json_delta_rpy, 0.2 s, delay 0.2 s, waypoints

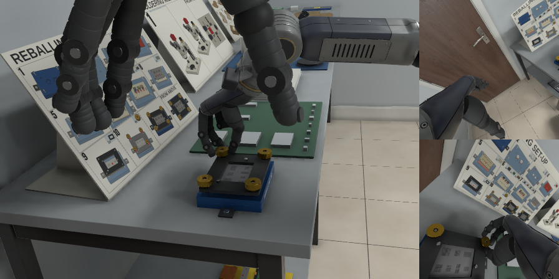R 484 -162 48, 0 -1 -100, 95 -31 1, 10, tips 9 32 122, 30 63 126, 5 51 121, -10 41 59, -21 39 54. L 362 288 303, 0 0 -100, -100 0 0, 96, tips 15 12 123, 21 -106 124, 4 -106 125, -13 -107 122, -28 -104 102. Base. Camera 272 521 390, 30 -86 -41, -95 -29 -9

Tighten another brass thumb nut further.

{"right": {"position": {"x": 1.3, "y": 4.3, "z": 1.0}, "rotation": {"roll": 0.2, "pitch": 0.1, "yaw": 0.6}, "grip": 0.38, "thumb": {"thumb_x": 5.9, "thumb_y": -11.7, "thumb_z": 2.3}, "index": {"index_x": -4.2, "index_y": 6.5, "index_z": -0.4}, "middle": {"middle_x": 1.5, "middle_y": 22.0, "middle_z": 4.3}, "ring": {"ring_x": 0.0, "ring_y": -2.0, "ring_z": 3.2}, "little": {"little_x": 0.0, "little_y": 0.0, "little_z": 4.0}}, "left": {"position": {"x": 0.1, "y": 0.6, "z": -0.3}, "rotation": {"roll": -0.1, "pitch": 0.0, "yaw": 0.0}}, "base": {"forward": 0.0, "left": 0.1, "turn_left": 0.0}}
